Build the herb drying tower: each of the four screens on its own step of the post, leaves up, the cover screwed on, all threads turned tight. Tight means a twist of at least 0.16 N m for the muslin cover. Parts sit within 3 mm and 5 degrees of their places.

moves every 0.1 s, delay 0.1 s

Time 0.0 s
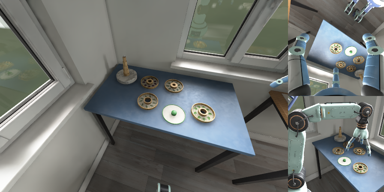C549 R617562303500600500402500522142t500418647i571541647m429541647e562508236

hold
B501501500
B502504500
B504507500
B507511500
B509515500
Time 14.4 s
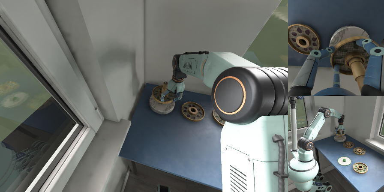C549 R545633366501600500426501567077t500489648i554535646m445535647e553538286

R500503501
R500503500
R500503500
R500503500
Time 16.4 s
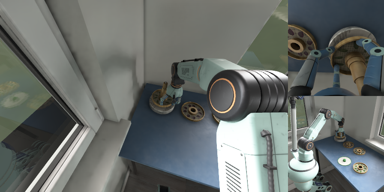C549 R545643366500600500426500567077t500489648i554535646m445535647e553542289

hold
R500500500
hold
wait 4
Rt500493499i489490501m512490501
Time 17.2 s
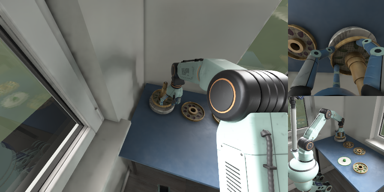C549 R545643366500600501426500567077t500489648i554535646m445535647e553542289

hold
Rt500493499i491492501m509493501
Rt500493498i495496500m505497500
Rt500492499m504497500
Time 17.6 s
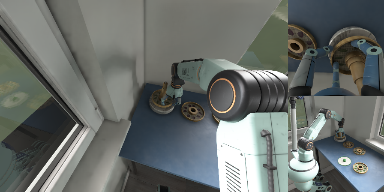C549 R545643366500600501426500567065t500480646i544525647m456526648e553542289

Rt500489500m505495500
Rt500486502m506495500
Rt500486501m506495499
Rt500486500m506495499
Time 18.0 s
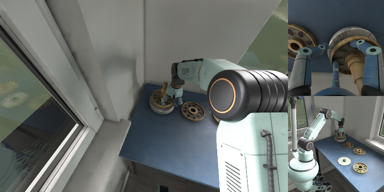C549 R545643366500600501426500567069t500465647i543525646m461521647e553542289

Rt500488500m505495499
Rt500493500
hold
Rt500500499i496498500m496506500
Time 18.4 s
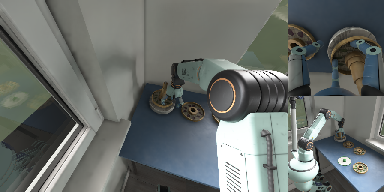C549 R545643366500600501426500567072t500454647i543525646m466516646e553542289

R500498500t500501500m495506500
R499495501
R499486501
R503478498
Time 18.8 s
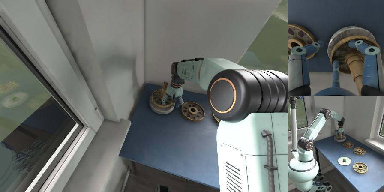C549 R545640367500600501426500567074t500455647i539523646m461522646e553541288

R516480488499503500500
R530486477499506500500
R539495470500508500500
R542501468500508500500
